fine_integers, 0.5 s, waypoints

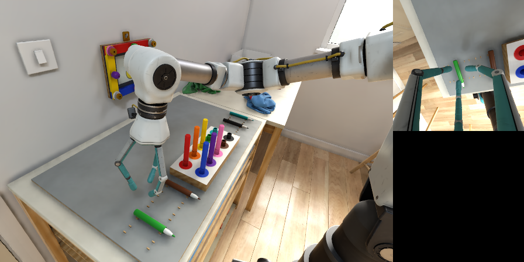R 490 132 114, 3 14 -99, -73 -67 -12, 39, tips 0 -26 200, 23 13 199, -23 14 199. Base. Camera 234 390 529, 37 -75 -56, -86 -50 9
48989,13181,11389,-27534,11948,412,3949,0,-2580,19968,2295,1298,19917,-2254,1351,19906,0,0,0

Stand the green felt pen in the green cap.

48313,15958,4091,-27222,15624,19,3956,0,-2595,19970,2236,1299,19912,-2299,1349,19949,-2,0,1
